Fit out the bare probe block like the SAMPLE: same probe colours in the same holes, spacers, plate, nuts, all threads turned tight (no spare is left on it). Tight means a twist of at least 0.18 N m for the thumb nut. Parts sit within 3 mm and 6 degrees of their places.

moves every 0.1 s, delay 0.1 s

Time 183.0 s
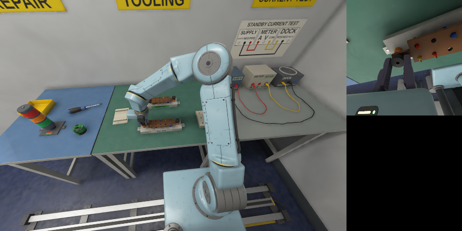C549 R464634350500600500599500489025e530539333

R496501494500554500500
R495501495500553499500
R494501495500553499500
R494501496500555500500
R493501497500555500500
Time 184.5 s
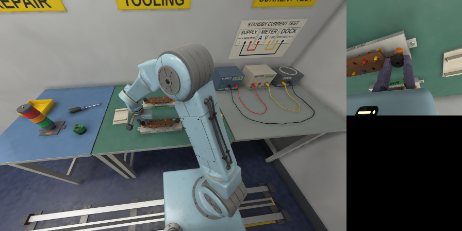C549 R458633350500600500400500508025e509532311

R501501504500555500500
R502501503500556500500
R503501503499556500500
R504502501499555500500
R504502500500556500500
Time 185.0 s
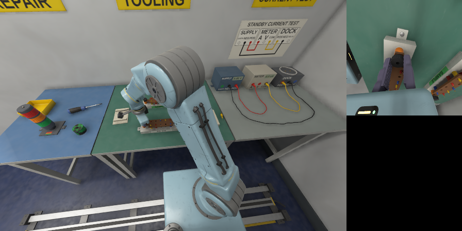C549 R459633353500600500457500590025e503532306

R503502499500547500500e494500493
R502502498499536500510
R501501498499522500508
R500501498
hold
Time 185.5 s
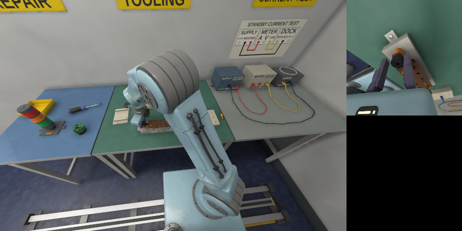C549 R461633353500600500522500598033e500532302

hold
R500501499
R500501501
R499501501500490500500
R497501501500477500500
R496500500500464500500
R494500500500454500500
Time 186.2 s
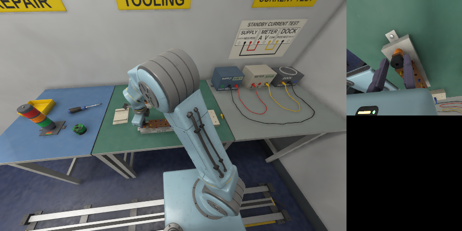C549 R460634354500600500506500600033e501533303

R493499498500449500500
R494500497500447500500
R495500495500447500500
R495500494500447500500
R496500494500447500500
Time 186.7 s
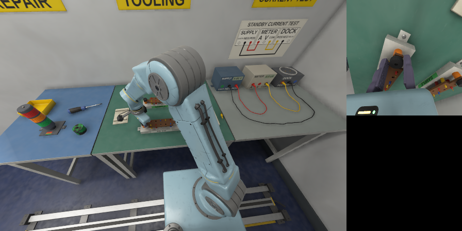C549 R457634352500600500417500556033e505533309

R498500494500448501500
R500500493500448501500
R501500492500448500500
R502500493500448500500
R504500494500447500500
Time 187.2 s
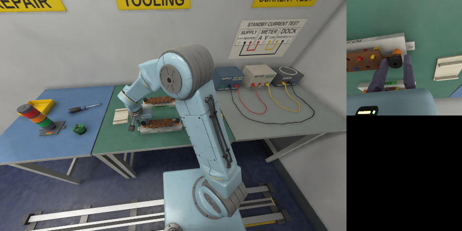C549 R457634349500600500404500471033e510532313

R505500495501447500500
R506500495500447500500
R505500497500455500500
R504500499500467501500
R503500499500480500500
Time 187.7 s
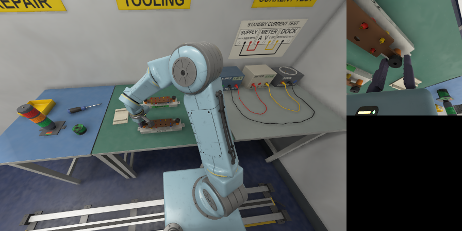C549 R459634346500600500474500404033e517532317

hold
R500500500500499500500
hold
R500500500500500500490
R500499501
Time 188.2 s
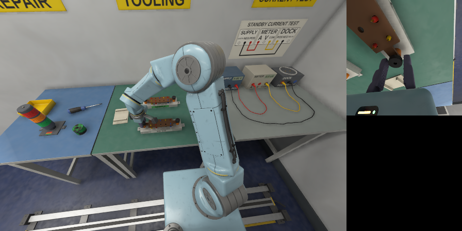C549 R460634346500600500486500401033e517532318

R501499503500501500500
R500499502500509501500
R498499501500521500496
R497499501500532500500
R496499502500542500500
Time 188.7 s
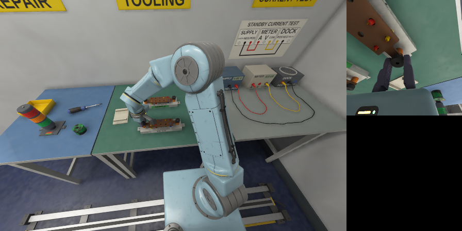C549 R459634347500600500465500406025e516532317

R496499502500546500500
R496499503499547500500
R497499503499547500500e492501495
R497499503500547500500
R498499503500546500500
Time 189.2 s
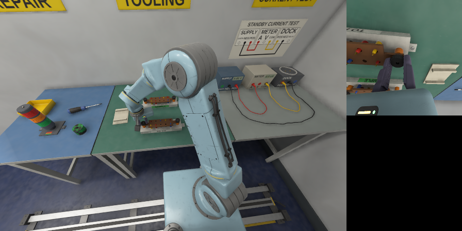C549 R458634349500600500406500466025e511532313

R499499503499546500500
R499499503499540500500
R499499501499530500490
R499499500500519500500
hold
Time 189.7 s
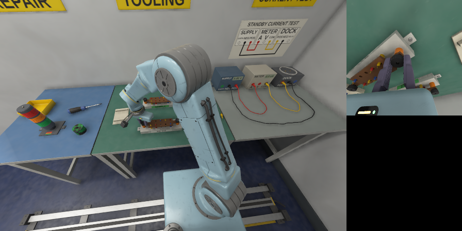C549 R458634351500600500407500536025e507532310

hold
R498499498499500500500
R499499499499509500500
R499499500499523500500
R500499501499531500500
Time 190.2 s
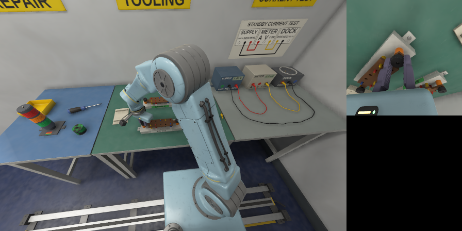C549 R458634352500600500412500548025e507532309

R500499501499533500500
R500499500499533500500
R501499500499533500500
R501499500500534500500
R501499500500534500500
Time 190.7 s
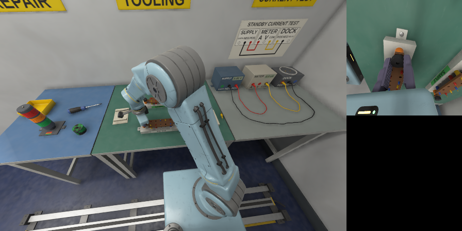C549 R459634353500600500456500590025e504532306

R502499499499524500500
hold
hold
R502500499500506500500
R502500499500511500500
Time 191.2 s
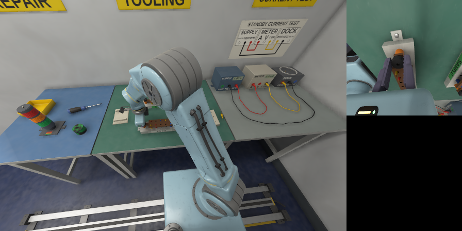C549 R460634353499600500483500599025e502532304

R502500499499513499500
R502500499499512499500
R502500498500508500500
hold
hold
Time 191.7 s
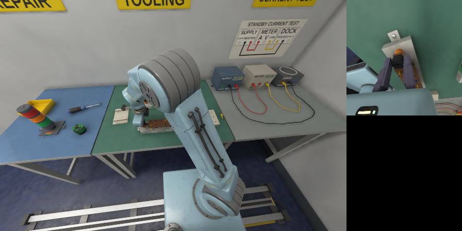C549 R460633353499600501501499600025e501532303

R500500500500500500500
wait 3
R500500500500500500510
R500500500500500500508
hold
hold
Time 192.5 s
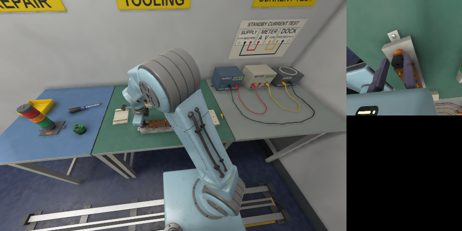C549 R460633353499600501502499600033e501532303

hold
R501499500
R501497501499501499500
R501487501
R501476500
R502465498500500502500
R504458495500500504500
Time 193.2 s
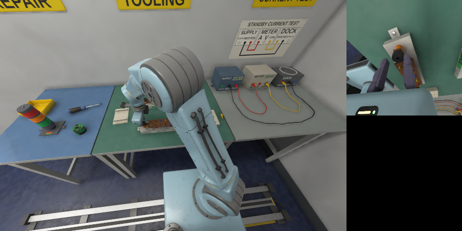C549 R461626353500600500502500600033e505529300

R510456490500500507500
R516458485501500510500
R519461481501500513500
R520462479500500514500
R520465480500500514500
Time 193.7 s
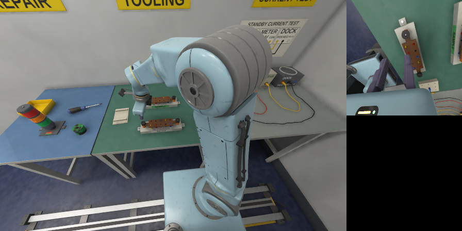C549 R467605347484599501502500600033e522520290

R518468482500500513500
R514475486500500510500
R510481490500500507500
R505489494500500504500
hold
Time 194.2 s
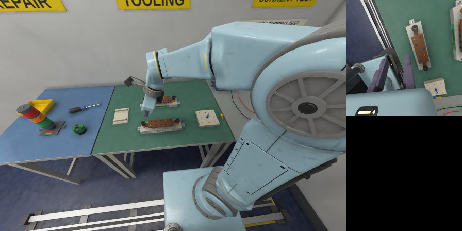C549 R475590339464593501502500600033e541516277

hold
hold
hold
hold
hold
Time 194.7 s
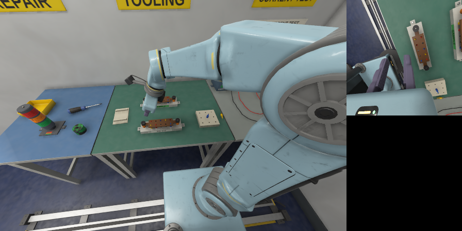C549 R476589338463593501502500600033e542515276

hold
hold
hold
hold
hold
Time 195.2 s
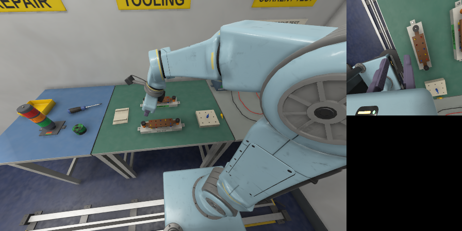C549 R476589338463593501502500600033e542515276

done
